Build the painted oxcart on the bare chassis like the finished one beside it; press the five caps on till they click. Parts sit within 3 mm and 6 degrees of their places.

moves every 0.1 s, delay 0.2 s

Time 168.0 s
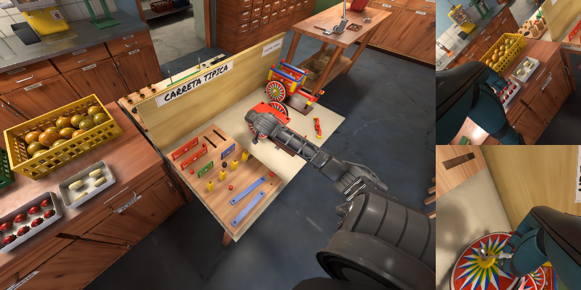C555 R552655397548576544433499574003t516532624i516557626m506544566r490542559e613622298 L387563202500600501533501406096t515512623i521394624m504394625r487393622e417578119 E452555

R500502500
R500502500500500501500
R501502500
R500502500
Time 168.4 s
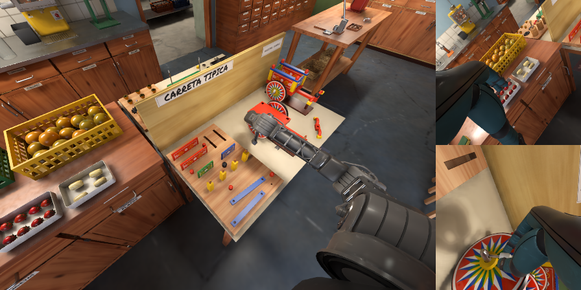C555 R552656397548576544433499574003t516532624i516557626m506545567r490542559e613622298 L387563202500600501533501406096t515512623i521394624m504394625r487393622e417578119 E452555

R500502500
R500503500
R500504500
R500505500
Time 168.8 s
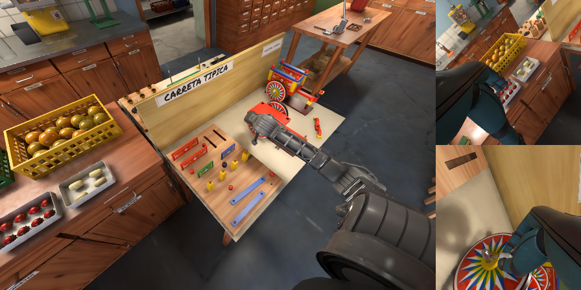C555 R552657397547577544433499574003t516532624i516557626m506545567r490542559e613622297 L387563202500600501533501406096t515512623i521394624m504394625r487393622e417578119 E452555

R500505500
R500506500
R500506500
R500505500
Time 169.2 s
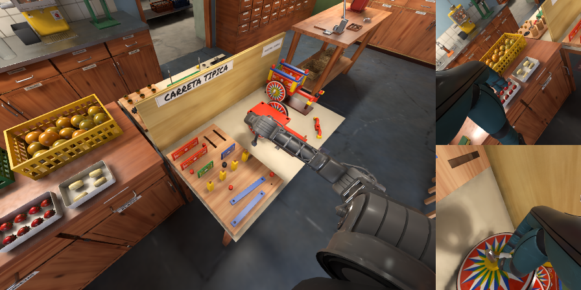C555 R552659397547577544433499574003t516532624i516557626m506545567r490542559e613623297 L387563202500600501533501406096t515512623i521394624m504394625r487393622e417578119 E452555

R500505500
R500506500
R500505500
R500500500i501494498
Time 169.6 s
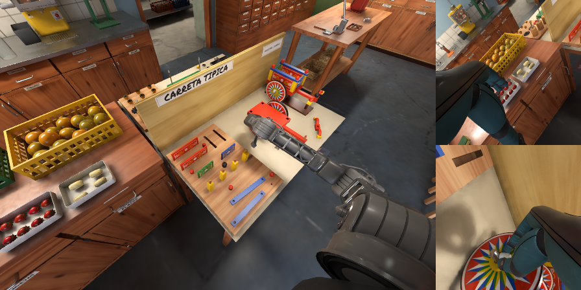C555 R552661397547577544433499574003t516532624i516557626m506545567r490542559e612624296 L387563202500600501533501406096t515512623i521394624m504394625r487393622e417578119 E452555

Rt500506498i501493498m500500499
Rr500500499
Rt500507498
Rm500500499r500501499
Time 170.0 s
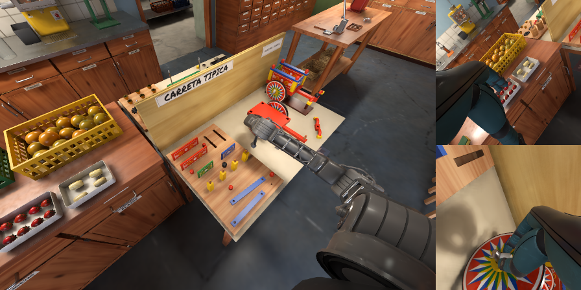C555 R552662396547577543433499574003t516533624i516556626m506545566r490542559e612624296 L387563202500600501533501406096t515512623i521394624m504394625r487393622e417578119 E452555

hold
hold
Rt500503499i500497499
Rt500499500i500501500r500499500
Rt500497500i500503500
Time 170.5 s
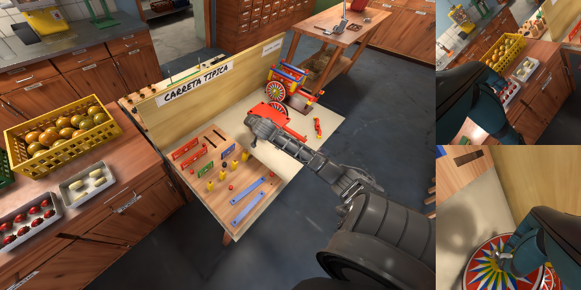C555 R552661397547577544433499574003t516533624i516556626m506545565r490543558e612624296 L387563202500600501533501406096t515512623i521394624m504394625r487393622e417578119 E452555

Rt500496500i499504500
Rt500493500i499510500m500500502r500499502
Rt500496500i499508500m500501504r500499505
Rt500499501m500499506r500499506
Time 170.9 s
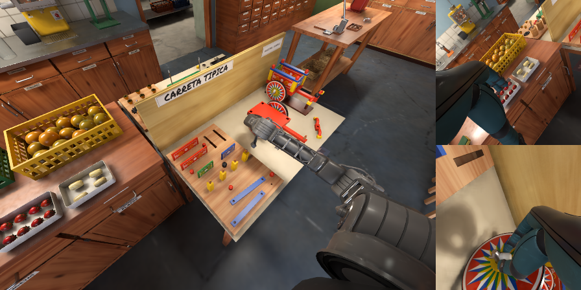C555 R552661397547577544433499574008t516529624i516560626m506545565r490542558e612624296 L387563202500600501533501406096t515512623i521394624m504394625r487393622e417578119 E452555

Rm500499505r500499505
Rm500499504r500500503
R500499500t499501500r500500502
R500491500m500500502
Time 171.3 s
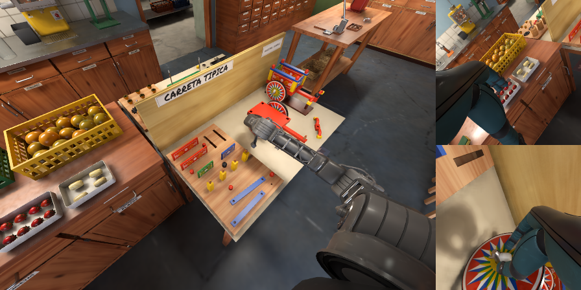C555 R552661397547577544433499574014t516526625i515567626m506544571r490540564e612624296 L387563202500600501533501406096t515512623i521394624m504394625r487393622e417578119 E452555

R501477500500499500500
R502462501499496500500
R504450500497492500500
R518452499496488501500
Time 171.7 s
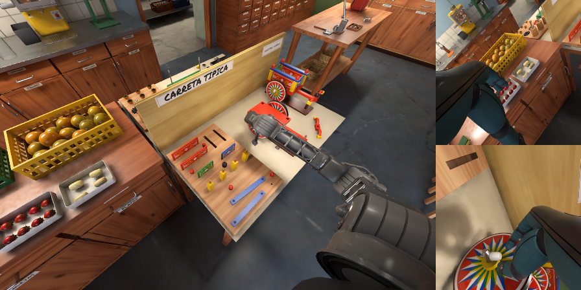C555 R552655397546577544432499573013t515527625i515567626m507543574r490540566e613623297 L387563202500600501533501406096t515512623i521394624m504394625r487393622e417578119 E452555

R539466497496486501500
R555482495496485501500
R562491495495483501500
R563496496495482500500e519494470
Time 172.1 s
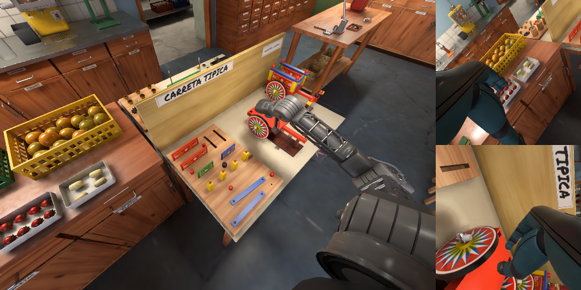C555 R563637396537580548420502560013t515527625i515567626m507543574r490540566e623614296 L387563202500600501533501406096t515512623i521394624m504394625r487393622e417578119 E452555

R563499497495482500500
R561506497495482500500
R560512497495481499500
R556522496495481498500
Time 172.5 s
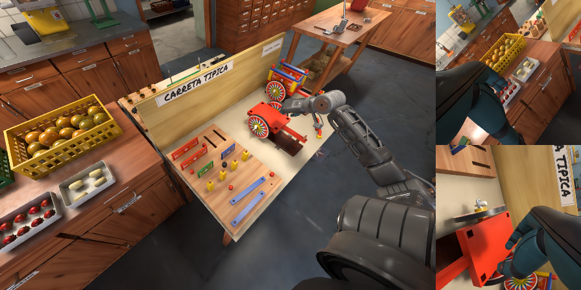C555 R590636394524584549407505536013t515527625i515567626m507543574r490540566e632610283 L387563202500600501533501406096t515512623i521394624m504394625r487393622e417578119 E452555

R550532497495482498500
R542542498495483498500
R534549498496483498500
R529552498497485498500
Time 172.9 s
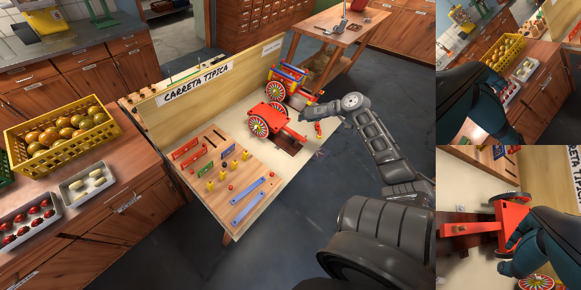C555 R615650393511588547401509506013t515527625i515567626m507543574r490540566e632609283 L387563202500600501533501406096t515512623i521394624m504394625r487393622e417578119 E452555

R526551498497487497500
R519544499497490497500
R511534500498493498500
R504521500
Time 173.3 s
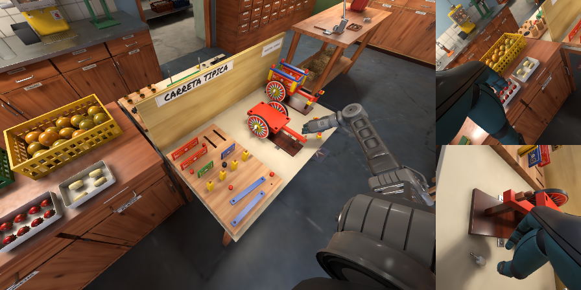C555 R625670392504589545402511487013t515527625i515567626m507543574r490540566e629610290 L387563202500600501533501406096t515512623i521394624m504394625r487393622e417578119 E452555

R501508500
hold
hold
R500500500500500500500t500502500i500498500
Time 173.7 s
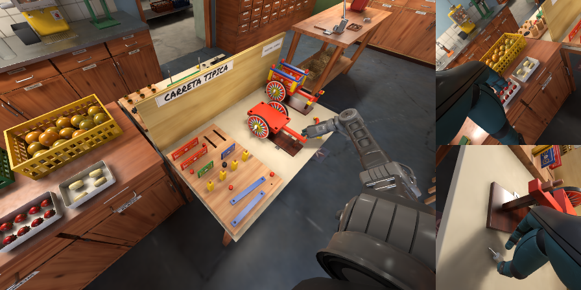C555 R627677392503590544402512482013t515527625i515567626m507543574r490540566e625610296 L387563202500600501533501406096t515512623i521394624m504394625r487393622e417578119 E452555

R499502501
R499504502500499500500
R499504503
R499504503500499500500
R499505503500499500500
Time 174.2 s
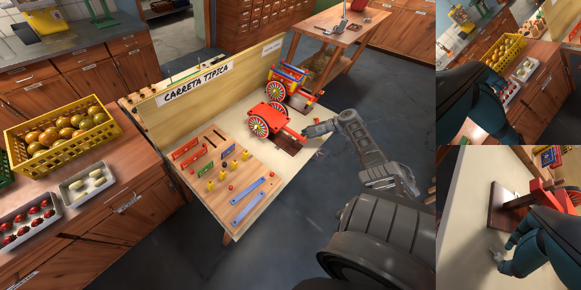C555 R627678392503590544402512482010t515529625i515565626m507543574r490540566e625610296 L387563202500600501533501406096t515512623i521394624m504394625r487393622e417578119 E452555

R499505503
R500505503
R500505503
R500505503
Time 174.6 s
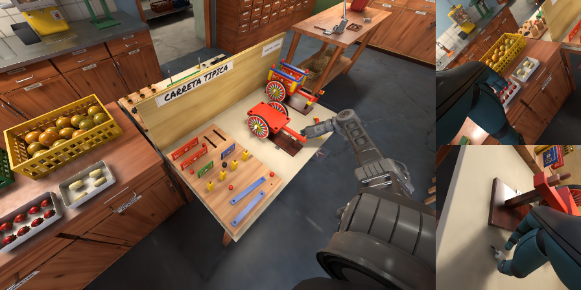C555 R626680394502590544403512481010t515529625i515565626m507543574r490540566e623610299 L387563202500600501533501406096t515512623i521394624m504394625r487393622e417578119 E452555

R500505502
R500505501
R500500500
hold
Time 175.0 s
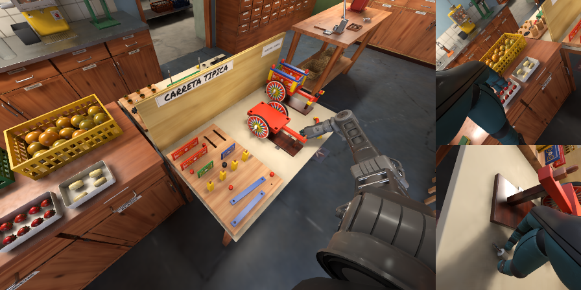C555 R626682395502590544403512481010t515529625i515565626m507543574r490540566e621610301 L387563202500600501533501406096t515512623i521394624m504394625r487393622e417578119 E452555

hold
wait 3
R501500500
R502501499503500503500
R502501499507500507500
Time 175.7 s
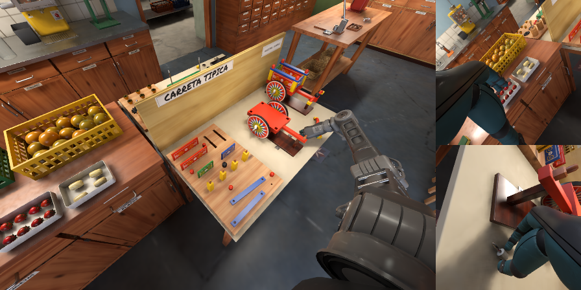C555 R626682395503590544403512481010t515529625i515565626m507544574r490540566e621610301 L387563202500600501533501406096t515512623i521394624m504394625r487393622e417578119 E452555

R502502498509500509500
R501502499508499509500
R500503499505499505500
R500504500502500502500
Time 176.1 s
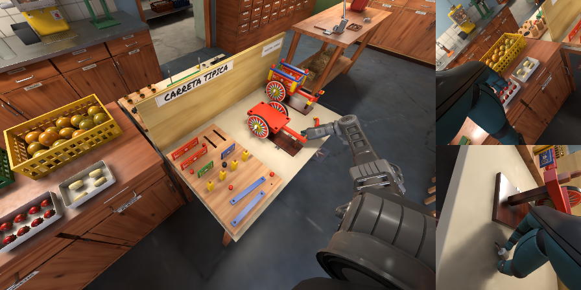C555 R627682395494585553402504481010t515529625i515565626m507544574r490540566e621613300 L387563202500600501533501406096t515512623i521394624m504394625r487393622e417578119 E452555

hold
R500500500
Rt501499500
hold
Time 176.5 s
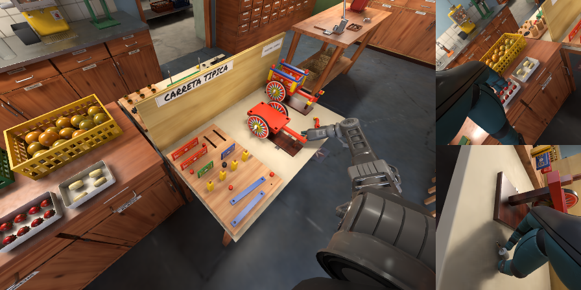C555 R627683395490583555402501481010t515529625i515565626m507544574r490540566e620614300 L387563202500600501533501406096t515512623i521394624m504394625r487393622e417578119 E452555

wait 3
Rt500505500i501494500
hold
Rt500506500i501493500
Rt500505500i501494500
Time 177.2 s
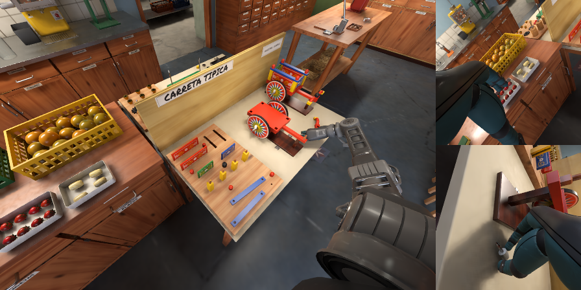C555 R627683395490583555402501481006t515532625i515562626m507544574r490540566e620614300 L387563202500600501533501406096t515512623i521394624m504394625r487393622e417578119 E452555

Rt500503499i500495499
Rt500507498i501491497m500500499r500500499
Rt501510496i502488495m500500497r500500497
Rt501512496i502488495
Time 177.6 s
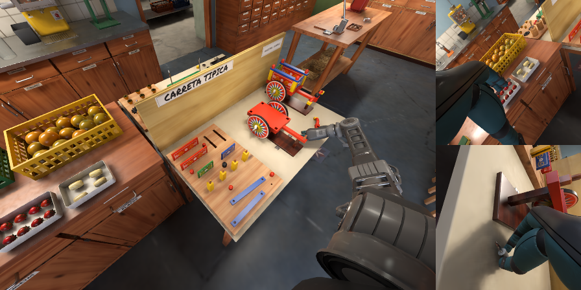C555 R627683395490583555402501481002t515534625i516559626m507544574r490540566e620614300 L387563202500600501533501406096t515512623i521394624m504394625r487393622e417578119 E452555

Rt501508497i501492497m500500497r500500497
Rt501505499i501495499m500500497r500500497
Rm500500497
Ri501494498m500500497r500500497
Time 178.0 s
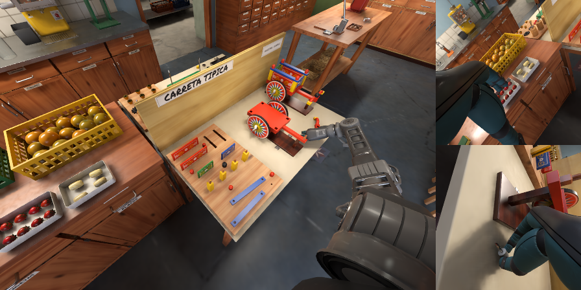C555 R627683395490583555402501481002t515535624i516559625m507544570r490540562e620614300 L387563202500600501533501406096t515512623i521394624m504394625r487393622e417578119 E452555

Rt501508498i501493498m500500497r500501498
R500500500t501507498m500500497r500501498
R500499500t501506498i501495498
R500496500r500501499
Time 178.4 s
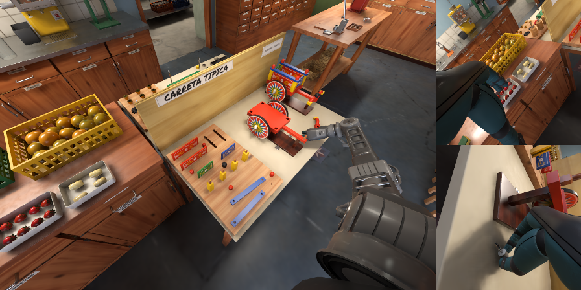C555 R627683395490583555402501481002t515534624i516559626m507544567r490541559e620614300 L387563202500600501533501406096t515512623i521394624m504394625r487393622e417578119 E452555

R500493500
R500493500
R500496500t501505499m500500501
hold
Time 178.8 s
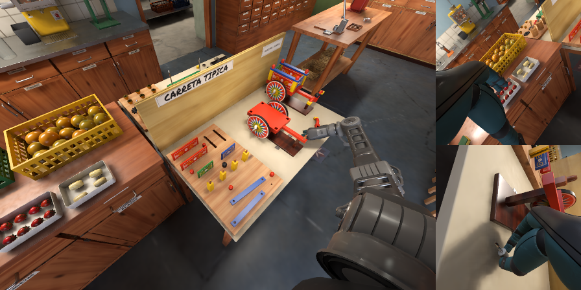C555 R627681395491583555402501481002t515535624i516559625m507544565r490542558e620613299 L387563202500600501533501406096t515512623i521394624m504394625r487393622e417578119 E452555

hold
R500485500500503500500
R500468500500507500500
R500454499500511500500
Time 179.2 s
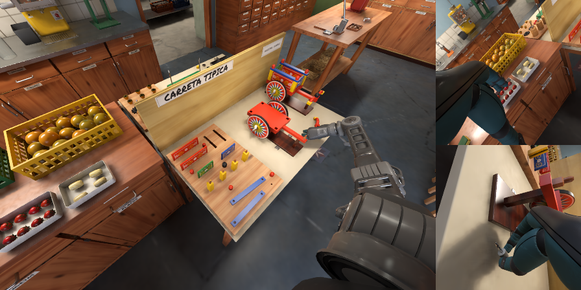C555 R627679395491583555402501481002t515534624i516559625m507544566r490542558e621613299 L387563202500600501533501406096t515512623i521394624m504394625r487393622e417578119 E452555

R498446499500515500500t501507498i501493498m500500499
R490447492500518500500t501506498i501494499
R481452484500519500500t501508497i501492498
R470466474500521500500t501509497i501491497m500501499r500501499e511503452
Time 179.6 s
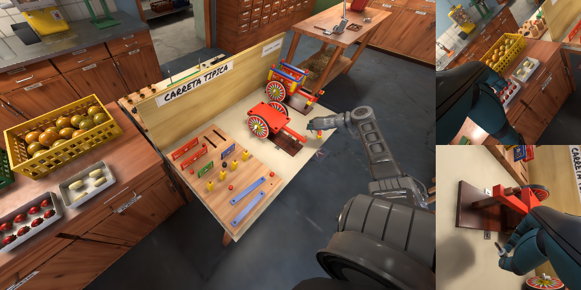C555 R625656393504583556400502504002t515535624i516559625m507544566r490542558e630613282 L387563202500600501533501406096t515512623i521394624m504394625r487393622e417578118 E452555

R460479467500522500500t501510497i501489496m500501498
R454492461500523501500t502512497i502488496r500501498
R451501459500524501500t501512496i502488496
R452511461500524501500e483522461
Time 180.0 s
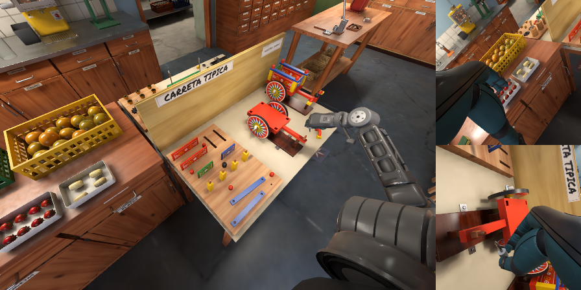C555 R611646379523583551407503536001t515535624i516558625m507545564r490543557e633616261 L387564202500600501533501406096t515512623i521394624m504394625r487393622e417578118 E452555

R454521463501523501500m500500499e470533466
R460533468501522500500e460538470
R468543475500522500500e462530476
R475549481500520500500e474517483
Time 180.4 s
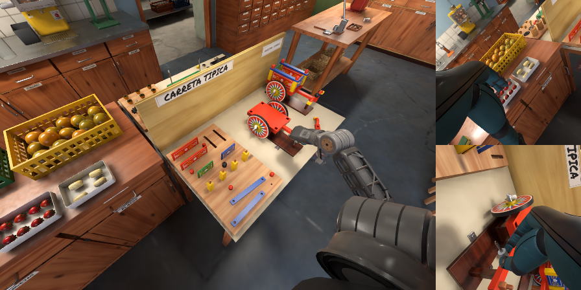C555 R592655363538583541425502566001t515536624i516559625m507545563r490543556e621628245 L387563202500600501533501406096t515512623i521394624m504394625r487393622e417578119 E452555

R481551484500517499500e484509490
R488544489500513499500e491506496
R493534495500508500500e497503501
R498520499500504500500e500501503
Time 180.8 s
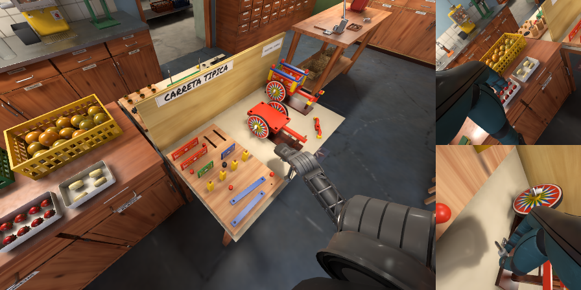C555 R584674356547583531443502582001t515536624i516559625m507545563r490543556e614633240 L387563202500600501533501406096t515512623i521394624m504394625r487393622e417578118 E452555

Rt501508498i501490497e501500502
R501501500t501504499i501494498
Ri501495498m500500501r500499501
Rm500500502r500499502
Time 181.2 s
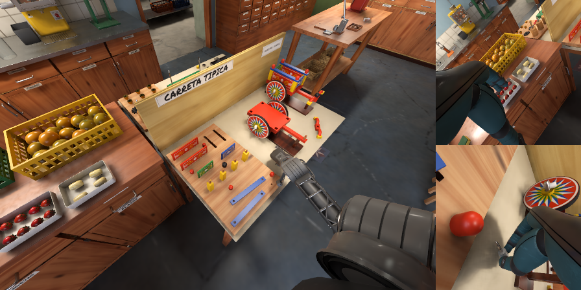C555 R583681355549583528448502585002t515535624i516559626m507545563r490543556e613634240 L387563202500600501533501406096t515512623i521394624m504394625r487393622e417578118 E452555

Rm500499503
hold
R500502500e504497502
R500504500e507495503
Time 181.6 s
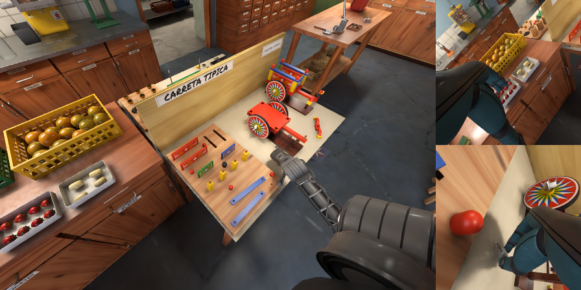C555 R583681355549583528447502585002t516535624i516559625m507544565r490542558e613634240 L387563202500600501533501406096t515512623i521394624m504394625r487393622e417578118 E452555

R501505500e506496503
R500506500e505497503
R500505500e504498502
R500500500t501506498r500500501e499500499
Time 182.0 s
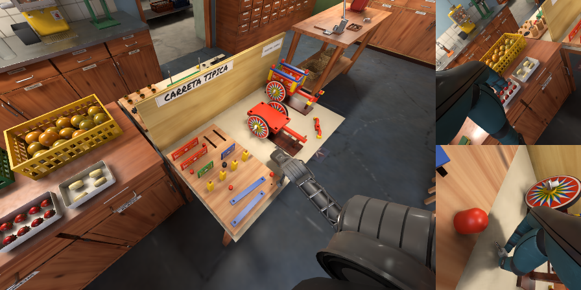C555 R583683355549582529447502585002t515534624i516559625m507544566r490542558e615632242 L387564202500600501533501406096t515512623i521394624m504394625r487393622e417578118 E452555

Rt501508498i501495499e498502498
Ri501494499m500501499r499500500
Rt501507498r500500499
hold
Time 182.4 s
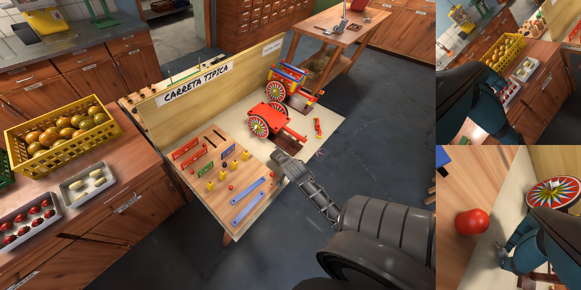C555 R583683355549583529447502585002t515535624i516559625m507544566r490542558e615632242 L387563202500600501533501406096t515512623i521394624m504394625r487393622e417578118 E452555

hold
Rt501505498i501494498
Rt500502499i500498499
R500500499t500499500i500501500
Rt500497500i500503500
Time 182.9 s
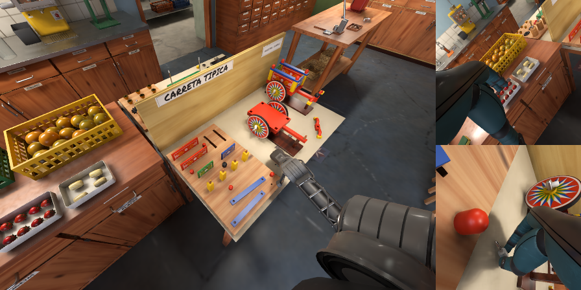C555 R583683355549583529447502585002t515535624i516559626m507545565r490542557e615632242 L387563202500600501533501406096t515512623i521394624m504394625r487393622e417578118 E452555

Rt500495500i500505500
Rt500492500i499508500m500499503r500499504
Rt500495501i499508500m500499505r500499505
Rm499501504r500499506
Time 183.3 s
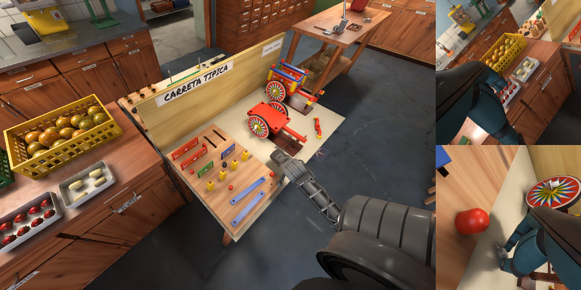C555 R583683355549583528447502585008t515531624i516563625m507545565r490542558e615632242 L387563202500600501533501406096t515512623i521394624m504394625r487393622e417578118 E452555

Ri500501500m499501504r500499505
Ri500498500m499501503
hold
Rm500500502r500500501
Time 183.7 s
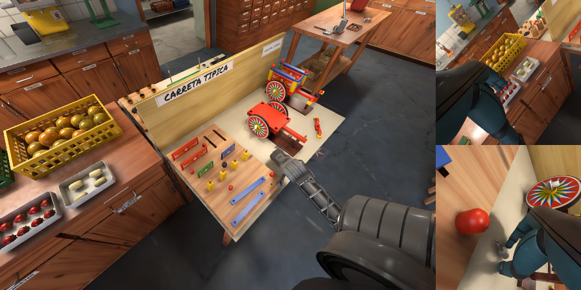C555 R583683355549583528447502585015t515527625i515569626m506545570r490541565e615632242 L387563202500600501533501406096t515512623i521394624m504394625r487393622e417578118 E452555

hold
R500499501500500501500
R501493501497501505500m500499501
R502487501494501510500
R503486502490501515500m500499501
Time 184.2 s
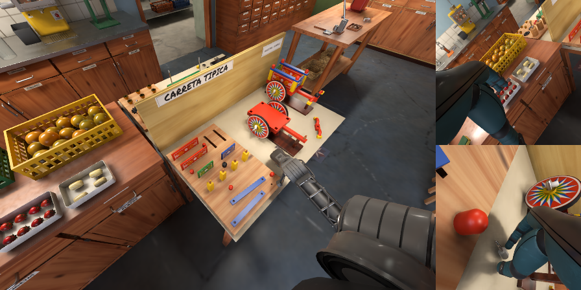C555 R583682355547584528448501585014t515527625i515567626m506545572r490540566e615632242 L387563202500600501533501406096t515512623i521394624m504394625r487393622e417578118 E452555

R503489502486501520500m500500501
R503492502485501523500m500500501
R502494501485501524500
R502498500484502524500
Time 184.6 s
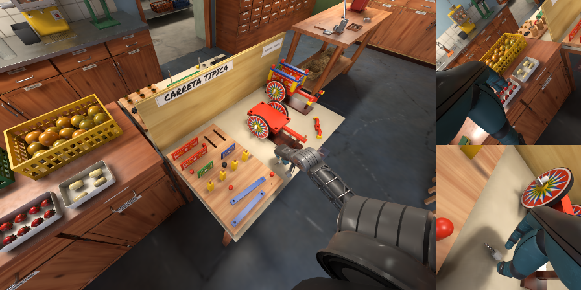C555 R583678355525596512448503586013t515527625i515567626m506544574r490540566e623627247 L387563202500600501533501406096t515512623i521394624m504394625r487393622e417578118 E452555

R502501501484502524500
R504502503485501524500
R506503504486501524500
R507503505486502524500
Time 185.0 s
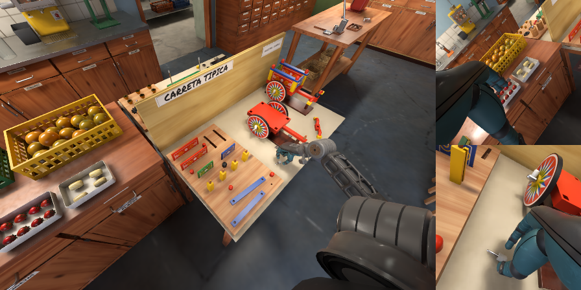C555 R584677355486598486449505586013t515527625i515567626m506544574r490540566e628623255 L387563202500600501533501406096t515512623i521394624m504394625r487393622e417578118 E452555

R507503506485502524500
R507503506485502524500
R507504506486501524500
R508505507489501519500
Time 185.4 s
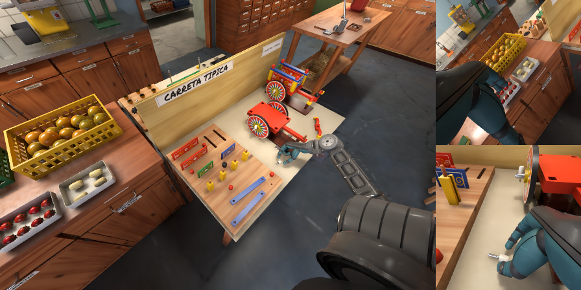C555 R586678356453581467449506586013t515527625i515567626m506544574r490540566e624626264 L387563202500600501533501406096t515512623i521394624m504394625r487393622e417578118 E452555

R509506509492501514500
R507504506496501507500
R502501502498500502500
hold
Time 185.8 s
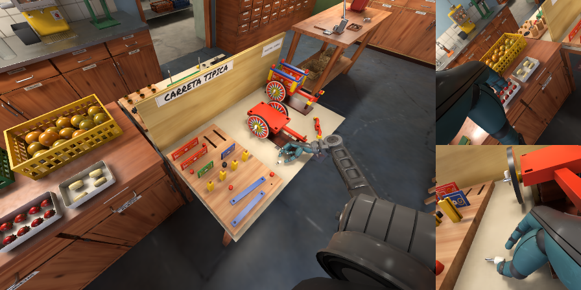C555 R588679359436564458449505586013t515527625i515567626m506544574r490540566e621628272 L387563202500600501533501406096t515512623i521394624m504394625r487393622e417578118 E452555

hold
Rt500502500i500499500
R500502498501501500500t500506499i500495499r500500499
R499504497501502500500t500502500i500498500r500499500
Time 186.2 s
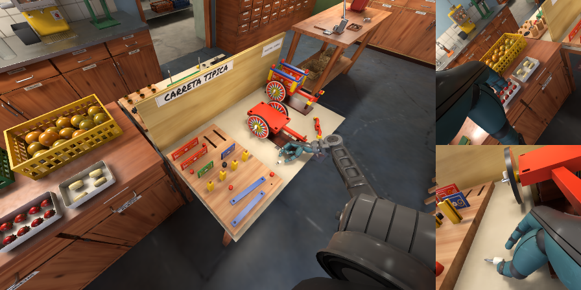C555 R588679359436564457449506586013t515527625i515567626m506544574r490540566e620628274 L387563202500600501533501406096t515512623i521394624m504394625r487393622e417578118 E452555

R498505496500503500500r500500501
R497504497t500498500r500500501
R497503497500501500500
R496503497
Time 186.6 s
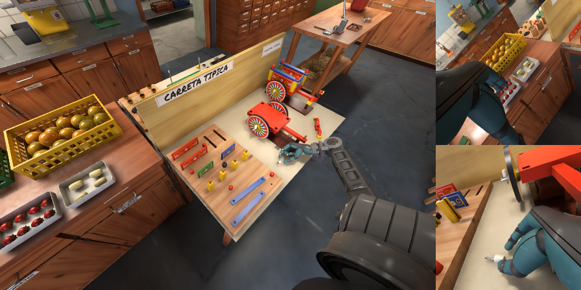C555 R587681358435564460451505587010t515530625i515565626m506544574r490540566e620629271 L387563202500600501533501406096t515512623i521394624m504394625r487393622e417578118 E452555

R496503497
R496503498
R496503498
R496503498
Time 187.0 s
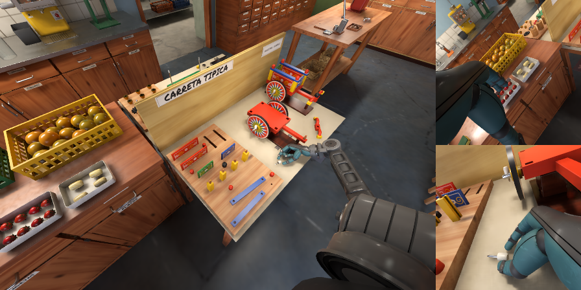C555 R586682357434564460452505587011t515529624i515565626m506544574r490540566e619630270 L387563202500600501533501406096t515512623i521394624m504394625r487393622e417578118 E452555

R497505498
R499506499
R500500500
hold
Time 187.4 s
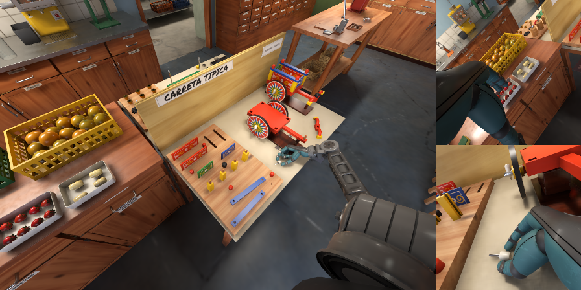C555 R585684356434564460452505587010t515529624i516564625m506544574r490540566e618631269 L387563202500600501533501406096t515512623i521394624m504394625r487393622e417578118 E452555

Ri499501500
hold
hold
hold
Rt500505500i500496500
